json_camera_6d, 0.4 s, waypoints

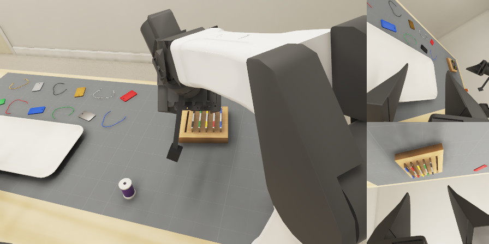R 22 -25 607, 17 5 98, -99 0 17, 75. L -495 16 659, 72 -30 63, 58 -26 -78, 75. Camera 527, -11 -72 -69
{"right": {"position": [0.022, -0.025, 0.607], "rotation": [-0.007, 0.999, -0.046, -0.986, 0.001, 0.167], "gripper": 0.075}, "left": {"position": [-0.495, 0.016, 0.659], "rotation": [-0.393, -0.919, 0.011, 0.576, -0.256, -0.777], "gripper": 0.075}}

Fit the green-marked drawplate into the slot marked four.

{"done": true}
